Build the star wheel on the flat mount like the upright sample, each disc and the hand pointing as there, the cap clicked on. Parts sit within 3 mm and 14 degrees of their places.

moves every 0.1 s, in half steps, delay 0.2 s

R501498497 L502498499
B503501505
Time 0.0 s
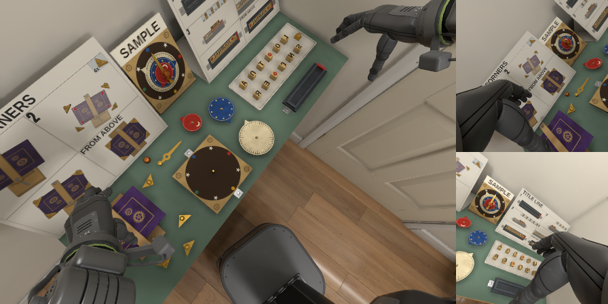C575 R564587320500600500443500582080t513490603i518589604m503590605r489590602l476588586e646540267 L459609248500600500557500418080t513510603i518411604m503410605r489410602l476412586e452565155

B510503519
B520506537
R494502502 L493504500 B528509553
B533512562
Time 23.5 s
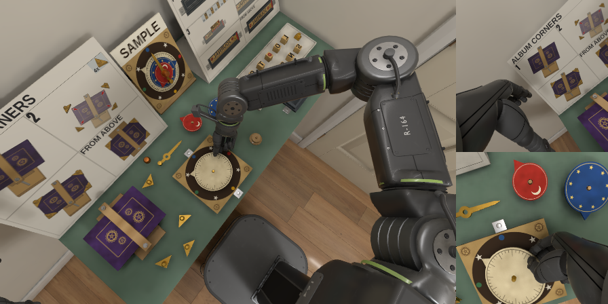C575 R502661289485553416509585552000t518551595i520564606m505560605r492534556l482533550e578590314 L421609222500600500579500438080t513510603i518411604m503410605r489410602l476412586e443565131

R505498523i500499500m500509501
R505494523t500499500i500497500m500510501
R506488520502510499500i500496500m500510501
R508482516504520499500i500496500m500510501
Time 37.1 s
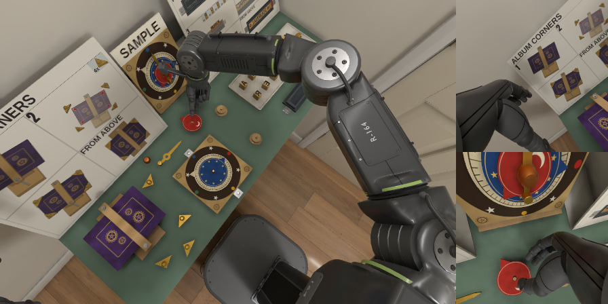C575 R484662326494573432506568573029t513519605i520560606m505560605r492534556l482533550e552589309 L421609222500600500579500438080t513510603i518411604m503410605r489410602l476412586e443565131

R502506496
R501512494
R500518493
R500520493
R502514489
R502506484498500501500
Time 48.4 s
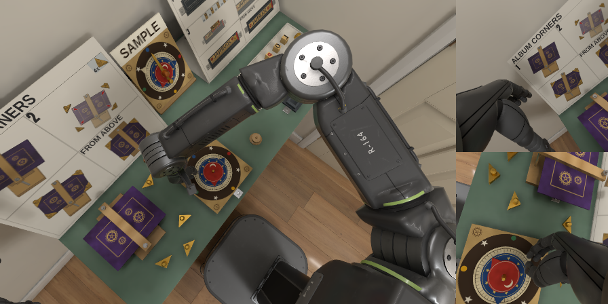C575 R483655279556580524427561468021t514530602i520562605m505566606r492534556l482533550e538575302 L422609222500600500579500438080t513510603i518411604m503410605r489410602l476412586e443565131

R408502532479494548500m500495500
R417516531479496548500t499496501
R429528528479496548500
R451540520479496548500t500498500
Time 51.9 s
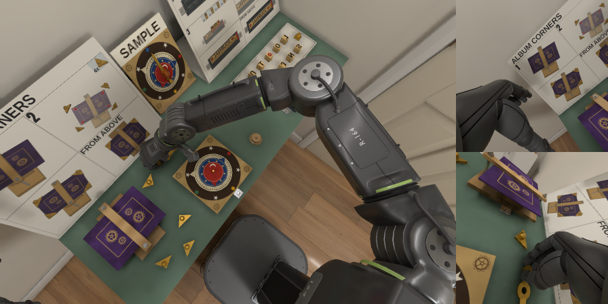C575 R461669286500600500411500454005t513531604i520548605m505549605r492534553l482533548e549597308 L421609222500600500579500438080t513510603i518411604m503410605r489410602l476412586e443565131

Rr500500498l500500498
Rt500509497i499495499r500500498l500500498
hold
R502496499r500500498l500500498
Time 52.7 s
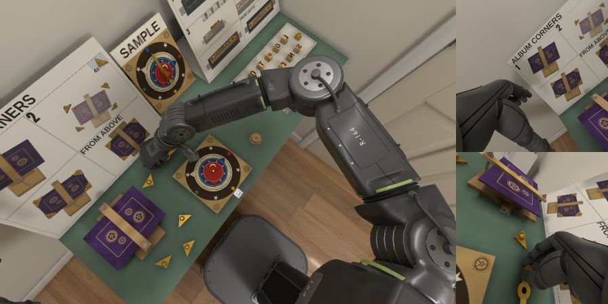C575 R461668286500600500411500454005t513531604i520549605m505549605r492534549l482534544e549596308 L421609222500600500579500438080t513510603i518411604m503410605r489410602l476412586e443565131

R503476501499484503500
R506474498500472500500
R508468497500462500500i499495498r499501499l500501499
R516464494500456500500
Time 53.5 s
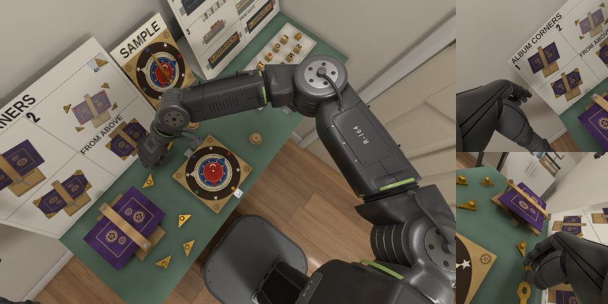C575 R465658285499600500433500425005t512531604i520548605m505549605r491536547l482536543e551597308 L421609222500600500579500438080t513510603i518411604m503410605r489410602l476412586e443565131

R571484484499450498500t501514495i499493498e525498510
R577490482499450498500e528498510
R577496482499450498500m499492496
R579498481499452498500
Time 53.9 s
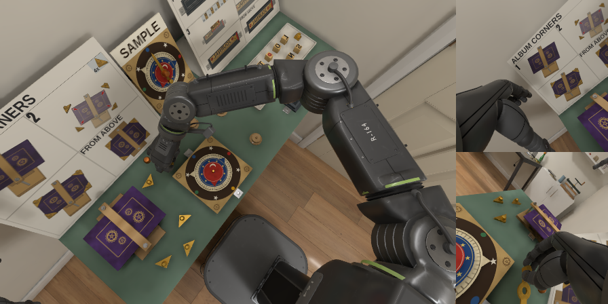C575 R476656282499600500457500410005t512531604i520548605m506549605r492536547l482536543e555596310 L421609222500600500579500438080t513510603i518411604m503410605r489410602l476412586e443565131

R579500481499452498500
R577500482499450498500
R574500482499450498500
R568500484499450498500e517494503
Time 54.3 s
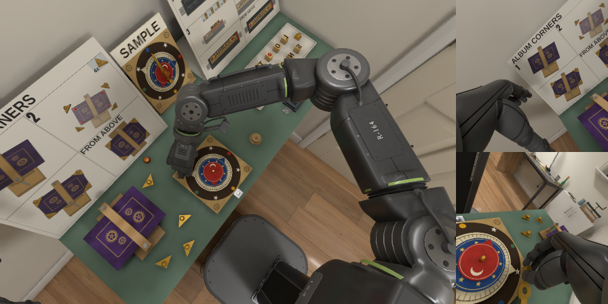C575 R489656279499600499483499401004t512531604i520548605m505549605r492536547l482536543e561596312 L421609222500600500579500438080t513510603i518411604m503410605r489410602l476412586e443565131

R565500486502450499500e507482503
R559502487502450499500e501476502
R553504486502450499500e493474500
R546504489499452498500e484474498
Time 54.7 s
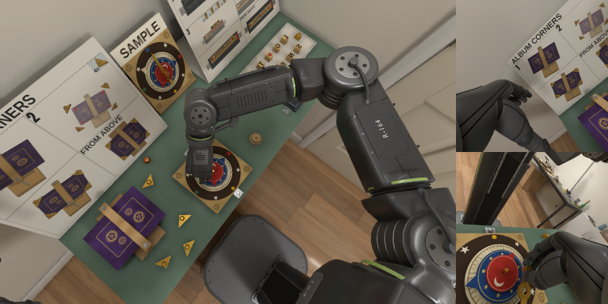C575 R497656277499600500508500400004t512531604i520548605m505549605r492536547l482536543e564594312 L421609222500600500579500438080t513510603i518411604m503410605r489410602l476412586e443565131

R539504491499452498500e477468498
R532506493499454498500e473468496
R524508493502458499500e471474495
R517506496502468499500e474478493
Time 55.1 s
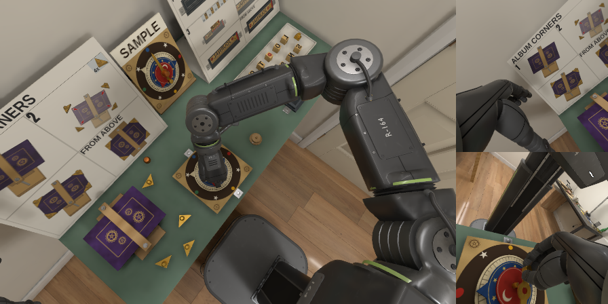C575 R504657276499600499534499406004t512531604i520548605m505549605r492536547l482536543e562590312 L421609222500600500579500438080t513510603i518411604m503410605r489410602l476412586e443565131

Rt501511496i498494497m500494497e482488495
Rt501509497i499496498m500495498
hold
hold
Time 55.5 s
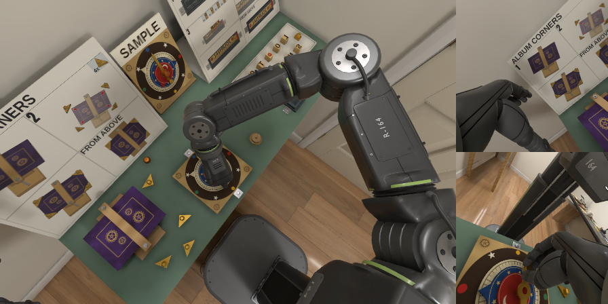C575 R506658275500600499547499412005t512531604i519548605m505549605r492536547l482536543e559587311 L421609222500600500579500438080t513510603i518411604m503410605r489410602l476412586e443565131

Ri499495498
hold
R503502498500496500500e491496497
R502506499500492500500e482494495
R502510499500492500500e482494495
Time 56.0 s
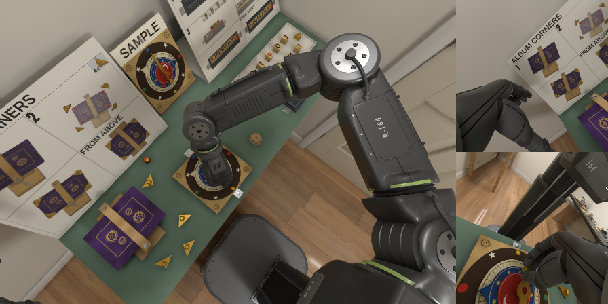C575 R506658275500600500547499412005t512531604i520548605m505549605r492536547l482536543e558587311 L421609222500600500579500438080t513510603i518411604m503410605r489410602l476412586e443565131

R502512499e485494496
R502514499e488496496
R502514499
R502514499
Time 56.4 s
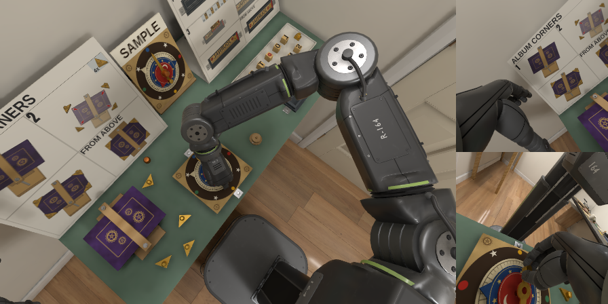C575 R506659275500600499550499414005t512531604i520548605m505549605r492536547l482536543e556586311 L421609222500600500579500438080t513510603i518411604m503410605r489410602l476412586e443565131

R502514499
R502514499
R502514499
hold
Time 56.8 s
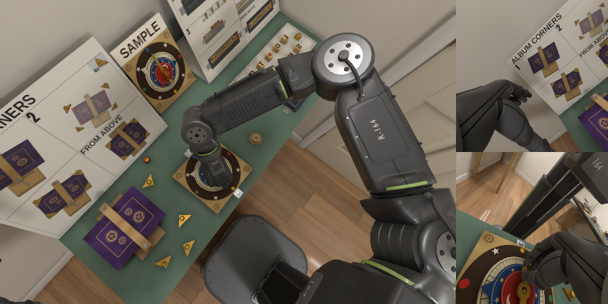C575 R506662275500600499550499414005t513531604i520548605m505549605r492536547l482536543e555587311 L421609222500600500579500438080t513510603i518411604m503410605r489410602l476412586e443565131

hold
hold
hold
Rt500505499i499497499m500497499
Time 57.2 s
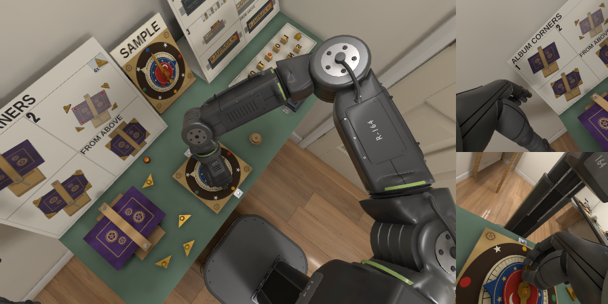C575 R506663275500600500550499414006t512530604i520549605m505549605r492536547l482536543e555587310 L421609222500600500579500438080t513510603i518411604m503410605r489410602l476412586e443565131

R502498499t500501500i500499500m500499500
Rt500499500i500501500m500501500
R502496499t500498500i500502500m500502500
R502494499t500498500i500503500m500503500
R502490499t500497500i500503500m500503500
R503484501t500492500i500508500m500508500r500500501l500499503e500490500
R500478500t500491500i500508500m500508500r500498505e496476498
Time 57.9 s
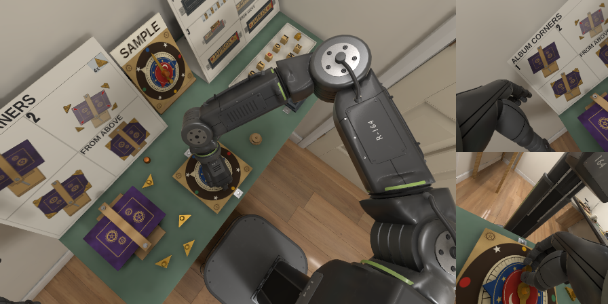C575 R506663275500600499550499414010t512528604i520551605m505552605r492536547l482536543e555587311 L421609222500600500579500438080t513510603i518411604m503410605r489410602l476412586e443565131

R489468502500510500500r500499504l500499503e492466496
R470464505500520500500i500503500l501498504e489474495
R438464515500534500500m501501500r500498503l500499503e475484490
R406474521500542500500r500498503e453498483
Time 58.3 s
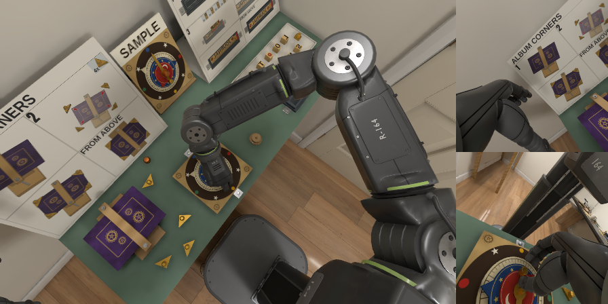C575 R505659276500600500548499412027t512520604i520559605m505560605r492535551l481534546e555583310 L422609222500600500579500438080t513510603i518411604m503410605r489410602l476412586e443565131

R382484528500546500500l500500501e433512475
R365492532501548502500l501500501e415520465
R356496533501548502500r500501501e412534458
R355500534501550502500e406540449
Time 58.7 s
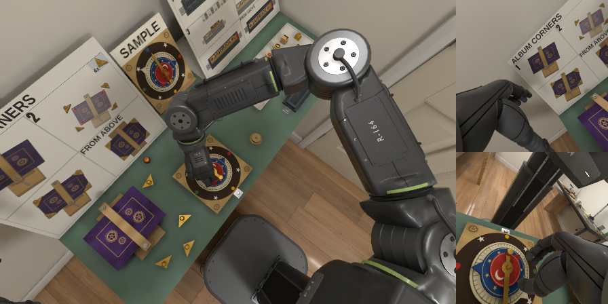C575 R487655280501600499524499403028t512519604i520560605m506560605r492533554l482533549e546583307 L421609222500600500579500438080t513510603i518411604m503410605r489410602l476412586e443565131

R358506532501550502500r500501501l500500501
R367514531502550503500
R388530524502550503500
R416546518504550502500
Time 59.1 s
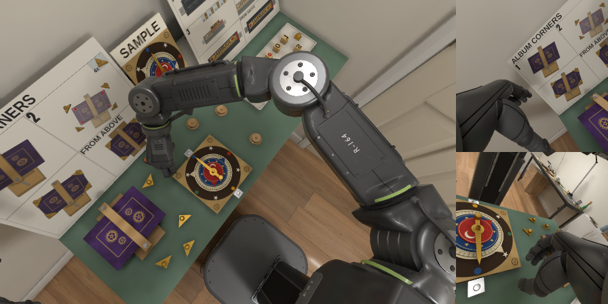C575 R466655285501600499500499400028t512519604i520560605m506560605r492534555l482533550e530590297 L421609222500600500579500438080t513510603i518411604m503410605r489410602l476412586e443565131

R447552511504544502500
R472550509502538503500
R489534505501524502500
R499518503501514502500
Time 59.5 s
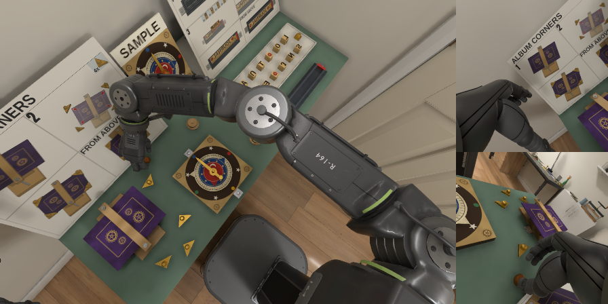C575 R452663288501600500472500404028t512519604i520560605m506560605r492534555l482533550e523598290 L421609222500600500579500438080t513510603i518411604m503410605r489410602l476412586e443565131

hold
hold
hold
hold
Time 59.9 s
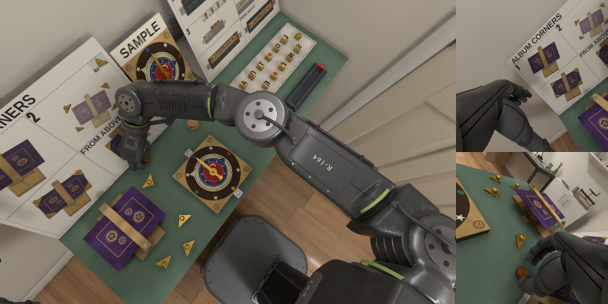C575 R451666288500600500466500406028t512519604i520560605m506560605r492534555l482533550e524599291 L421609222500600500579500438080t513510603i518411604m503410605r489410602l476412586e443565131

R503502498
R502506499
R502508499
R503510501
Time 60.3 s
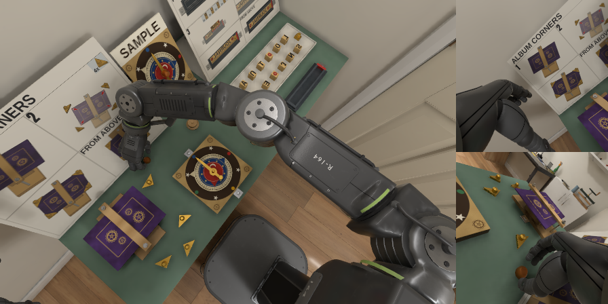C575 R451666288500600500466500406028t512519604i520560605m506560605r492534555l482533550e524600291 L421609222500600500579500438080t513510603i518411604m503410605r489410602l476412586e443565131

R504510499
R504512499
R503510498
R503510498
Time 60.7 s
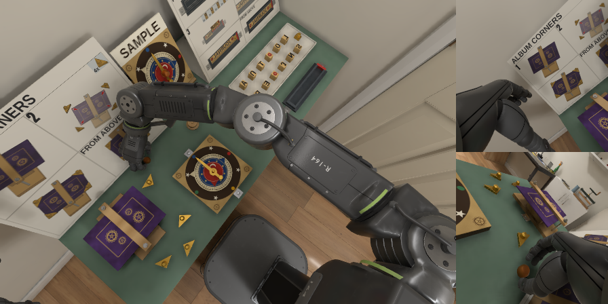C575 R451668289500600500466500406028t512519604i520560605m506560605r492534555l482533550e523601290 L421609222500600500579500438080t513510603i518411604m503410605r489410602l476412586e443565131

R503510498
R504510499
R504512499
R504498499
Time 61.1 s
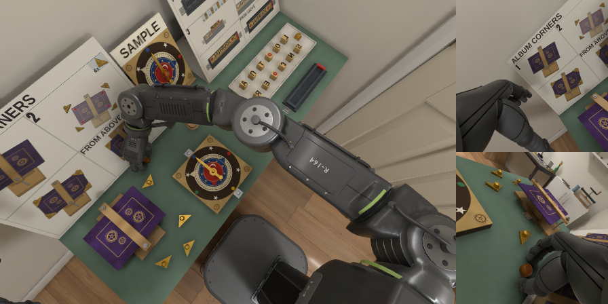C575 R451670288500600500466500406028t512519604i520560605m506560605r492534555l482533550e522602289 L421609222500600500579500438080t513510603i518411604m503410605r489410602l476412586e443565131

hold
hold
Rm499500500
Rt501499500
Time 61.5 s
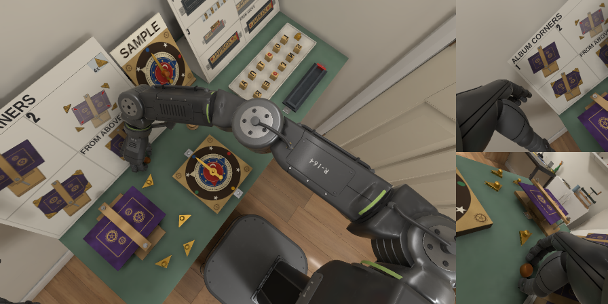C575 R451670288500600500466500406028t512519604i520560605m506560605r492534555l482533550e522603289 L421609222500600500579500438080t513510603i518411604m503410605r489410602l476412586e443565131

hold
Rt500501500i500499500m500499500
Rt500505500i500496500m501495500
hold
Rt500505500i500496500m500495500
Rt500504500i500496500m500495500
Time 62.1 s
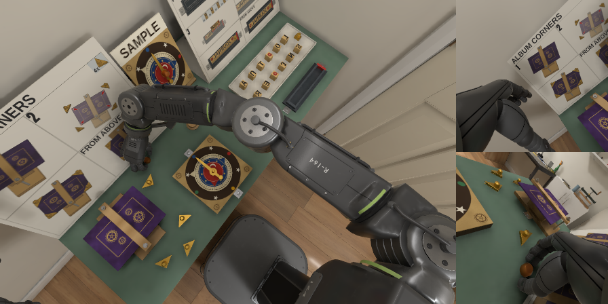C575 R451670288500600500466500406024t513521604i520557605m505558605r492534555l482533550e523602289 L421609222500600500579500438080t513510603i518411604m503410605r489410602l476412586e443565131

Rt500504500i500496500m500495500
Rt500504500i500496500m500495500
Rt499500500m500495500
Rt500505499i499499500m500498499
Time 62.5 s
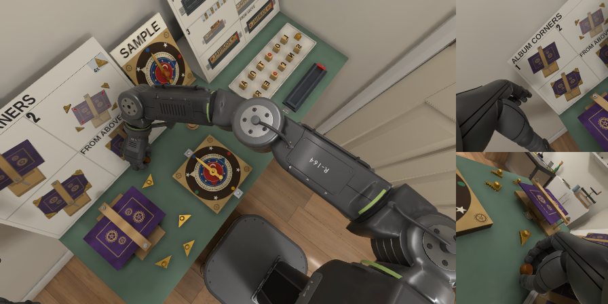C575 R451670288500600500466500406015t513524605i520553605m506552605r492534555l482533550e523602289 L421609222500600500579500438080t513510603i518411604m503410605r489410602l476412586e443565131

Rt501512497i499497499m500496498r500500498l500500498
Rt502517495i499495498m499495497
Ri499494498r500500497l501500498
Rt501515495i499491498m499492497l501500498
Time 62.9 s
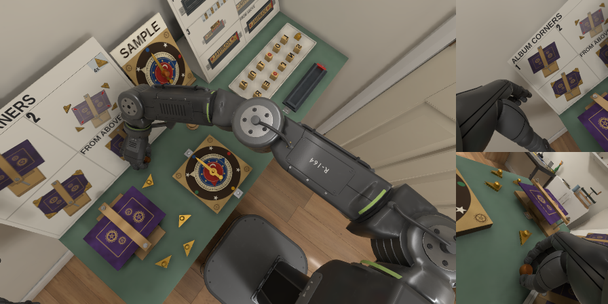C575 R451670288500600500466500406012t513526604i520553605m505551605r492534554l482533549e522602289 L421609222500600500579500438080t513510603i518411604m503410605r489410602l476412586e443565131

Ri499491497r500500498
Rr500500498l500500498
Rr500500498l500500498
hold
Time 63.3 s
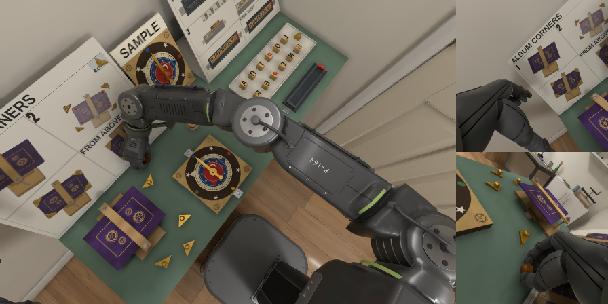C575 R451670288500600500466500406011t513527604i520552605m504550605r492534552l482533547e522603289 L421609222500600500579500438080t513510603i518411604m503410605r489410602l476412586e443565131

Rr500500498l500500498
R504498499
hold
R506498498r500501499l500501499
hold
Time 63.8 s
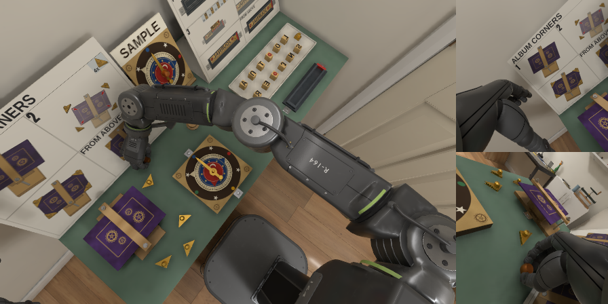C575 R451670288500600500466500406011t513527604i520552605m504550605r492534549l482533544e523602289 L421609222500600500579500438080t513510603i518411604m503410605r489410602l476412586e443565131

hold
hold
R504494499r500501499l500501499
R504490499
R504484499
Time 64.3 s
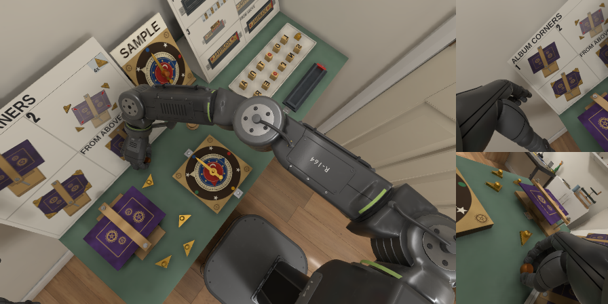C575 R451670288500600500466500406011t513527604i520552605m504550605r492535548l482535543e523602289 L421609222500600500579500438080t513510603i518411604m503410605r489410602l476412586e443565131

R504478499
R506466498500504500500
R513456498500506500500
R534448494500510500500
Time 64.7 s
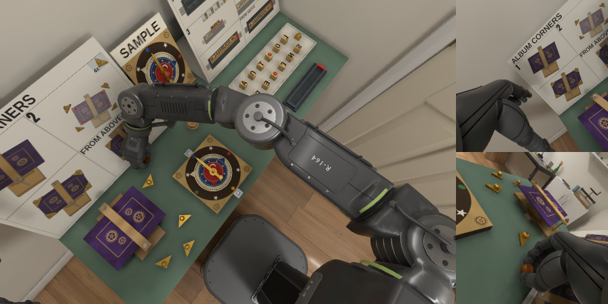C575 R451667288500600500466500406011t513527604i520552605m504550605r492535547l482535543e524600291 L421609222500600500579500438080t513510603i518411604m503410605r489410602l476412586e443565131

R563446490498512501500e577440569
R595456485498514501500
R621470480498514501500t500514495r499501499
R635484475497514499500
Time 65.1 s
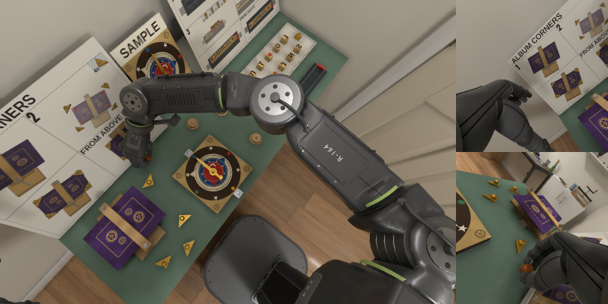C575 R457660287500600501461501408011t513527604i520552605m504550605r492535547l482535543e536591301 L421609222500600500579500438080t513510603i518411604m503410605r489410602l476412586e443565131

R640492472497514499500e630462551
R637498474497514499500e624468538
R629500474497514499500e616470526
R614502477497514499500e603484518
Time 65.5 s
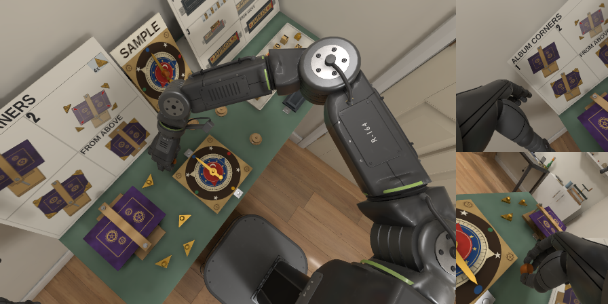C575 R478657284499600501454500411011t512527604i520551605m504550605r491536547l482535542e557584311 L422609222500600500579500438080t513510603i518411604m503410605r489410602l476412586e443565131

R598504481499514498500e591494511
R575508486499514498500e572510507
R554510491499512498500e555516504
R532510493e530512502
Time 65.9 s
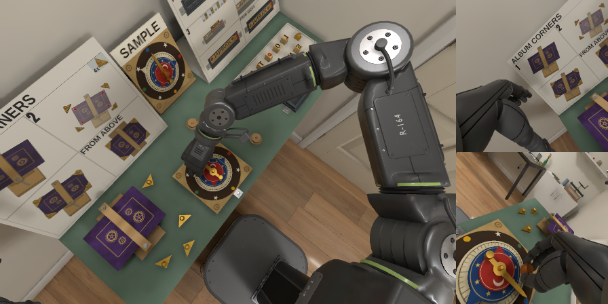C575 R496657280499600501446500416011t512527604i520551605m504550605r491536547l482535542e573582313 L422609222500600500579500438080t513510603i518411604m503410605r489410602l476412586e443565131

R517506496
hold
hold
hold
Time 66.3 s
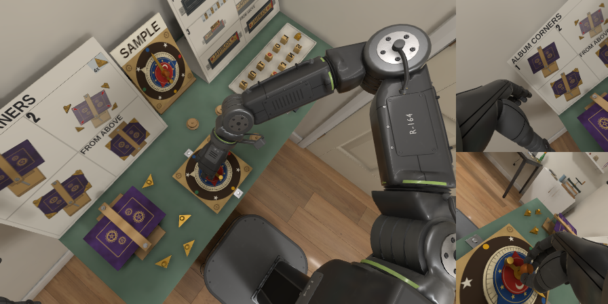C575 R501659280499600500443500418011t512527604i520551605m504550605r491536547l482535542e578583314 L422609222500600500579500438080t513510603i518411604m503410605r489410602l476412586e443565131

hold
hold
hold
R499500498
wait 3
R501502497
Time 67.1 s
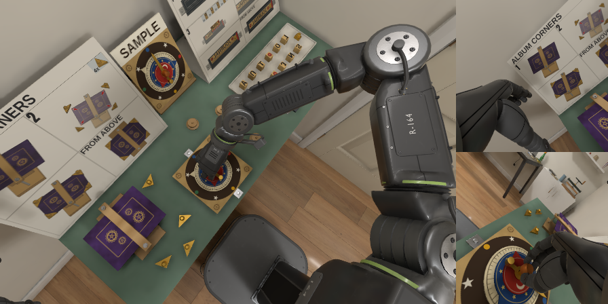C575 R501659280500600500443500418011t512527604i520551605m504550605r491536547l482535542e577583314 L421609222500600500579500438080t513510603i518411604m503410605r489410602l476412586e443565131

R499506496
R499510496
R501512497
R502514499
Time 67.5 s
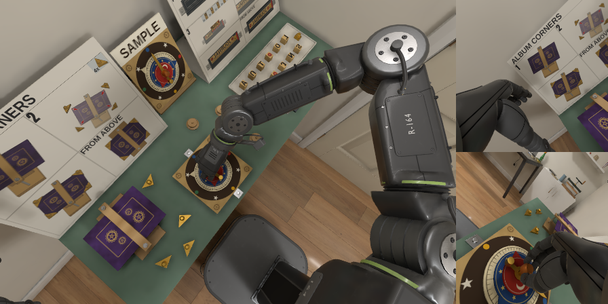C575 R500660279500600500443500418011t512527604i520551605m504550605r491536547l482535542e577584314 L421609222500600500579500438080t513510603i518411604m503410605r489410602l476412586e443565131

R502512499
R502508499
hold
hold
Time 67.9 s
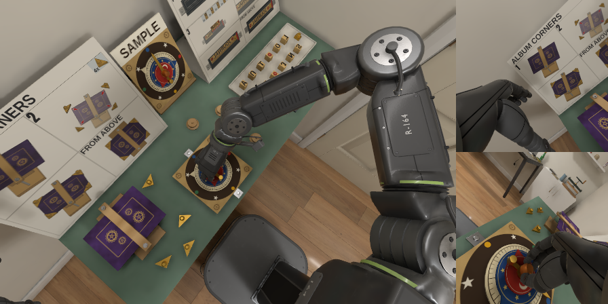C575 R500662279500600500443500418011t512527604i520551605m504550605r491536547l482535542e576585314 L422609222500600500579500438080t513510603i518411604m503410605r489410602l476412586e443565131

Rt502514496m501492496
hold
hold
Rt501508498i499496499m499496498
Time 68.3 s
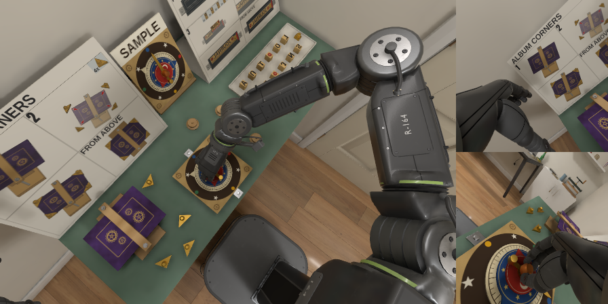C575 R500662279500600500443500418012t512526604i520551605m506550605r491536547l482535542e576585314 L421609222500600500579500438080t513510603i518411604m503410605r489410602l476412586e443565131

Rt500501500i500501500m499500500
R502496499t500500499m499501500
Rt500499500i500502500m500502500
R501494497t500499500i500502500m500502500
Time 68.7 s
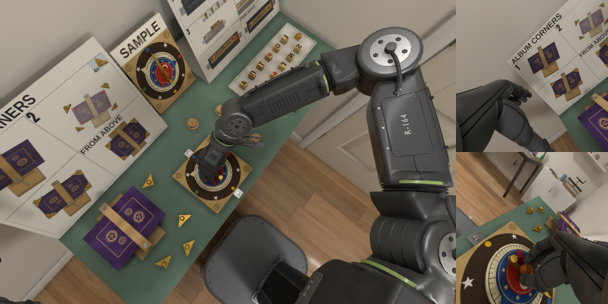C575 R500662279500600500443500418014t512525605i520552605m505551606r491536547l482535542e576585314 L422609222500600500579500438080t513510603i518411604m503410605r489410602l476412586e443565131

R501490497t500498500i500503500m500503500
R499488496t500494500i500507500m500508500r500499503l500499503
R497486492t500494500i500505500
R496488491t500496500r500498506l501498505
